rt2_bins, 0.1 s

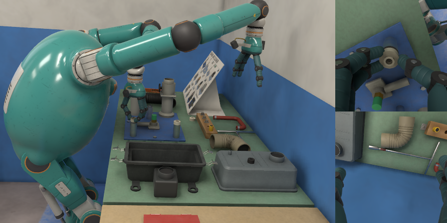R 589 -363 302, 0 0 -100, 0 100 0, 126, tips 0 -75 146, 12 74 147, -12 74 147. L 234 -137 87, 0 -1 -100, -71 71 -1, 17, tips 0 17 145, 12 -17 146, -12 -17 146. Base. Camera -125 -1424 572, 35 88 -32, 94 -34 7

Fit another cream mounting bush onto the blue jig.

0 128 128 128 128 128 128 0 128 128 128 128 128 128 128 128 128 128 128 126 128 128 128 251 128 128 128 128 128 128 128 128 128 128 128 128
